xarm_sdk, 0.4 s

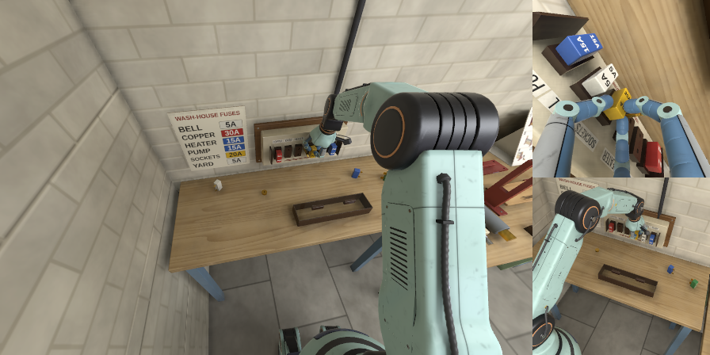R 664 -26 1011, 34 4 -94, -60 78 -19, 21, tips 0 -21 145, 10 7 141, -18 13 146. Base. Head -3 48. Camera 50 207 1535, 67 -3 -75, -4 -100 0
arm.set_servo_cartesian([664.0, -26.2, 1011.3, -168.8, 16.9, -139.2])
arm.set_gripper_position(127)
arm.move_thumb(0.0, -21.1, 145.4)
arm.move_index(10.4, 6.6, 141.5)
arm.move_middle(-18.4, 12.6, 145.6)
base.move(0.0, 0.0, 0.0)
head.move(-2.5, 48.3)

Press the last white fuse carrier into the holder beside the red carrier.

arm.set_servo_cartesian([664.0, -26.2, 1011.2, -168.8, 16.9, -139.2])
arm.set_gripper_position(196)
arm.move_thumb(0.0, -24.1, 146.4)
arm.move_index(20.5, 11.8, 146.2)
arm.move_middle(-21.4, 12.6, 146.7)
base.move(0.1, 0.0, 0.0)
